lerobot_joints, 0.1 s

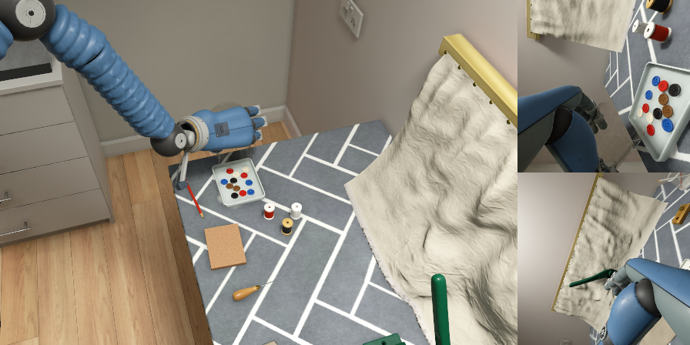R joints 127 41 1 129 -60 64 88, 629 -218 313, 37 93 7, 89 -33 -32, 154, tips 26 -17 196, 37 167 199, 7 168 200, -22 168 194. L joints 114 29 5 91 19 46 -78, 800 639 85, 20 70 -69, -98 14 -13, 90, tips 26 -11 198, 36 -125 200, 7 -129 199, -22 -125 193. Torso joints 266. Camera 558 -307 1094, 21 60 -77, 95 -30 2
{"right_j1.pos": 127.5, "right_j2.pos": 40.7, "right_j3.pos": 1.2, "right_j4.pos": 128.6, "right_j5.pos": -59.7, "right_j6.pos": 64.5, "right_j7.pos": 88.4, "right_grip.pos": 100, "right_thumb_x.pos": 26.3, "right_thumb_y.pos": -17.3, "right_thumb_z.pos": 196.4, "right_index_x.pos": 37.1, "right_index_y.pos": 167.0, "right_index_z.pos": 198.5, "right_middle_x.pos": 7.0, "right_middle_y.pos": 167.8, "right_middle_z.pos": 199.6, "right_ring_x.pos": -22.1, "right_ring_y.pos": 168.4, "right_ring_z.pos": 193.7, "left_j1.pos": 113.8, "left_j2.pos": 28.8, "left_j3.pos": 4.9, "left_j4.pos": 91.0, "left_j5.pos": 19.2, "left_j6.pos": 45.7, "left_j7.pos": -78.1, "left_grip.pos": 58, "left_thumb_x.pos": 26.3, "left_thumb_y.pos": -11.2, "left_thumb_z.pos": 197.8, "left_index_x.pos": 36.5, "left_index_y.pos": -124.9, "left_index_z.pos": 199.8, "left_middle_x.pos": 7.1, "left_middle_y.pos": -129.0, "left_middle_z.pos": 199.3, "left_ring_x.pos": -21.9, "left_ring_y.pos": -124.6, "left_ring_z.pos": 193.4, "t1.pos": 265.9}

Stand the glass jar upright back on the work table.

{"right_j1.pos": 127.5, "right_j2.pos": 40.7, "right_j3.pos": 1.2, "right_j4.pos": 128.7, "right_j5.pos": -59.7, "right_j6.pos": 64.5, "right_j7.pos": 88.4, "right_grip.pos": 100, "right_thumb_x.pos": 26.3, "right_thumb_y.pos": -17.3, "right_thumb_z.pos": 196.4, "right_index_x.pos": 37.1, "right_index_y.pos": 167.0, "right_index_z.pos": 198.5, "right_middle_x.pos": 7.0, "right_middle_y.pos": 167.8, "right_middle_z.pos": 199.6, "right_ring_x.pos": -22.1, "right_ring_y.pos": 168.4, "right_ring_z.pos": 193.7, "left_j1.pos": 117.4, "left_j2.pos": 31.1, "left_j3.pos": 5.1, "left_j4.pos": 91.5, "left_j5.pos": 20.1, "left_j6.pos": 39.9, "left_j7.pos": -77.9, "left_grip.pos": 49, "left_thumb_x.pos": 24.9, "left_thumb_y.pos": -43.3, "left_thumb_z.pos": 194.9, "left_index_x.pos": 37.0, "left_index_y.pos": -106.4, "left_index_z.pos": 196.7, "left_middle_x.pos": 7.4, "left_middle_y.pos": -118.6, "left_middle_z.pos": 197.4, "left_ring_x.pos": -21.5, "left_ring_y.pos": -120.7, "left_ring_z.pos": 193.6, "t1.pos": 266.1}
